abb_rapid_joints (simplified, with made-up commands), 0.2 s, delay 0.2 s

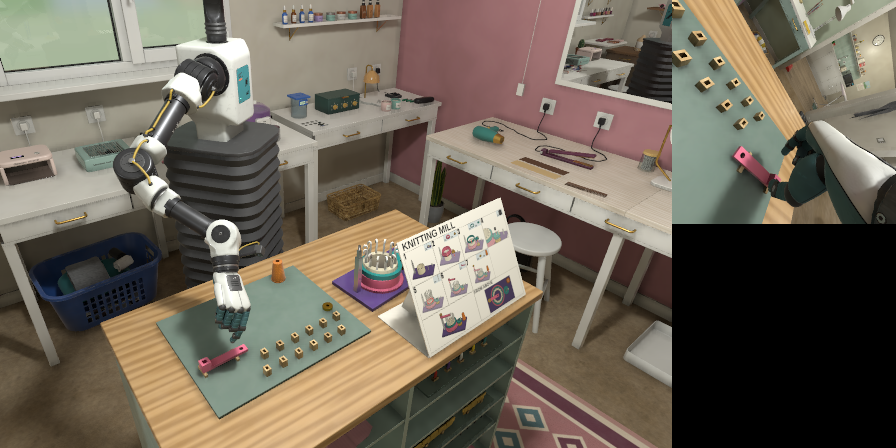R joints -20 59 85 14 -52 48, 305 -662 897, -23 -32 -92, 81 -58 0, 25, tips 15 19 125, 15 74 126, 7 43 74, -10 40 66, -22 39 60. Torso joints 446. Base. Camera 753 -1387 1672, -22 83 -51, 96 27 2
MoveAbsJ [-20.4,58.8,85.0,14.0,-52.2,47.9], v10, fine, tool0;
g_MoveTo 24.8;
Set_thumb [15.1,19.0,124.7];
Set_index [14.8,74.3,125.5];
Set_middle [6.5,43.3,74.4];
Set_ring [-9.8,40.2,65.9];
Set_little [-21.6,39.3,59.6];
Set_torso [446.3];
Set_base [0.0,0.0,0.0];

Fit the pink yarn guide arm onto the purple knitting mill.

MoveAbsJ [-19.9,57.1,75.7,13.6,-44.3,45.1], v200, fine, tool0;
g_MoveTo 24.6;
Set_thumb [15.2,18.8,124.7];
Set_index [14.6,74.4,125.5];
Set_middle [6.5,43.2,74.5];
Set_ring [-9.8,40.1,65.9];
Set_little [-21.4,39.4,59.6];
